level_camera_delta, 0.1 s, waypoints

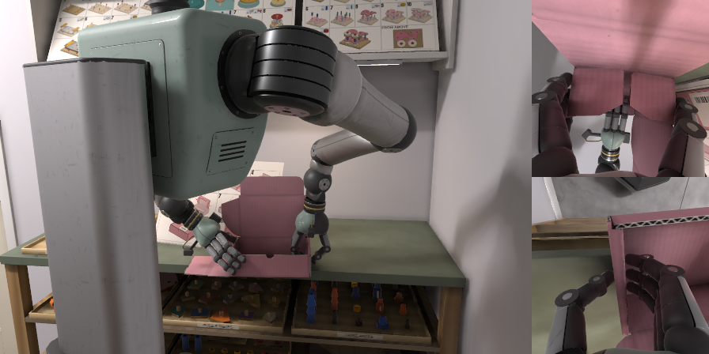R 111 482 1139, -10 99 8, -99 -11 7, 12, tips 0 -16 141, 23 14 145, 0 14 145, -23 14 145. L -87 468 1144, 77 64 -2, 3 1 100, 126, tips 0 84 140, 23 -70 147, 0 -71 146, -23 -71 146. Base. Camera 508, 0 21 98, 100 2 0

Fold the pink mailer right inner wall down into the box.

R500499500500500501495t500502499i500498500m500498500r500500500 L500500500t500498501i500500500m500502500r500502500 B500500500
